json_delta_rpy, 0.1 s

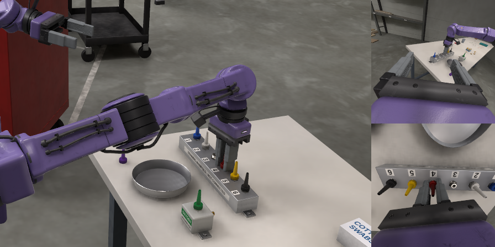R 658 -55 52, 0 0 -100, -22 98 0, 19. L 427 358 241, 74 -67 -10, -67 -74 0, 94. Camera -22 -1131 819, 41 78 -47, 90 -43 8

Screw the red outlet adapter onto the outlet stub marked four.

{"right": {"rotation": {"roll": 0.0, "pitch": 0.1, "yaw": 6.1}, "grip": 0.31}}
